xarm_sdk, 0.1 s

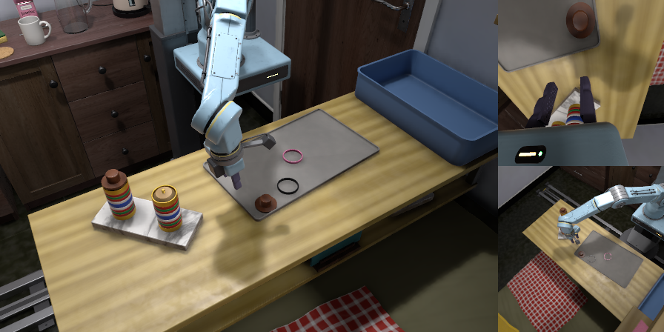R 655 -277 113, 0 17 -99, 100 3 1, 37. Base. Camera 1245 -585 775, -64 37 -68, 51 86 -2
arm.set_servo_cartesian([654.9, -276.9, 113.4, 179.5, -9.8, 91.6])
arm.set_gripper_position(442)
base.move(0.0, 0.0, 0.0)

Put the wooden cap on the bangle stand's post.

arm.set_servo_cartesian([666.7, -231.9, 100.3, 179.4, -4.5, 110.8])
base.move(0.0, -0.2, 0.0)
